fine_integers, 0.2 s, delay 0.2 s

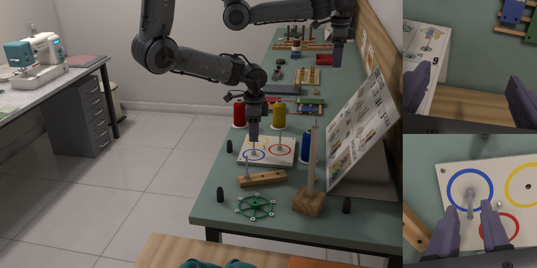R 173 -9 93, 0 0 -100, -9 100 0, 28. L 427 306 263, 0 0 -100, 0 100 0, 94. Base. Camera 347 -1099 688, -28 84 -47, 96 28 -7
17297,-943,9270,-1399,31367,-10,2835,42674,30612,26334,-1,-31412,7,9400,0,0,0

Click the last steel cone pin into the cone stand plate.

17326,-2675,17848,-4845,31080,-29,2835,42714,30616,26356,-1,-31417,0,9400,-8,-11,0
